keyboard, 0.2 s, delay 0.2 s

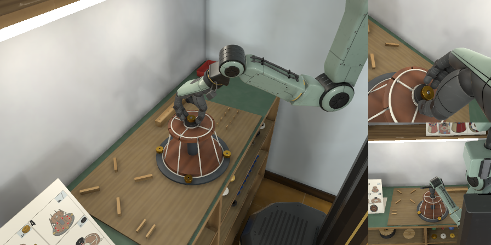R -5 577 731, -2 100 1, -85 -2 53, 37, tips 20 28 148, 31 84 150, 8 83 150, -13 49 80. Base. Camera 779, -3 63 77, 100 5 0

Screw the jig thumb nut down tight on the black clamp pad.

> x8 thumb 0 2 0 index 0 -3 0 middle 0 3 -1
